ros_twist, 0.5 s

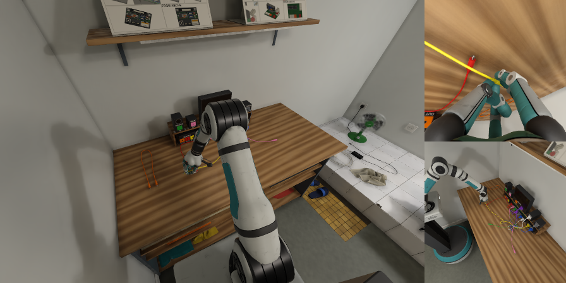R 620 34 46, 6 33 -94, 16 93 34, 22, tips 0 28 100, 12 -5 149, 14 9 148, -8 11 147, -9 -3 147. Base. Camera 19 153 835, 67 -30 -68, -41 -91 0

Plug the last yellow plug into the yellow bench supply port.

twist: {linear: {x: 0.076, y: -0.064, z: 0.068}, angular: {x: -0.07, y: 0.06, z: -0.62}}
gripper: {position: 0.007}
thumb: {thumb_x: 0.000, thumb_y: 0.000, thumb_z: 0.000}
index: {index_x: 0.000, index_y: 0.000, index_z: 0.000}
middle: {middle_x: 0.000, middle_y: 0.000, middle_z: 0.000}
ring: {ring_x: 0.000, ring_y: 0.000, ring_z: 0.000}
little: {little_x: 0.000, little_y: 0.000, little_z: 0.000}
cmd_vel: {linear: {x: 0.000, y: 0.000}, angular: {z: 0.000}}
